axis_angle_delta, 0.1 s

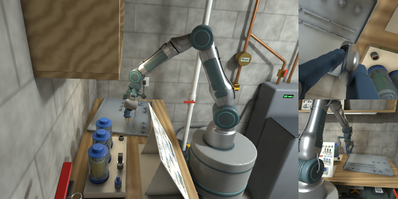R 553 105 129, 19 8 -98, -45 89 -1, 11. Base. Camera 51 1014 720, 34 -84 -42, -91 -40 7

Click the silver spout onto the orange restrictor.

position: -1.3 5.9 0.0; rotation: 0.42 0.27 0.87 1.0; gripper: 0.0
base: 0.0 0.0 0.0
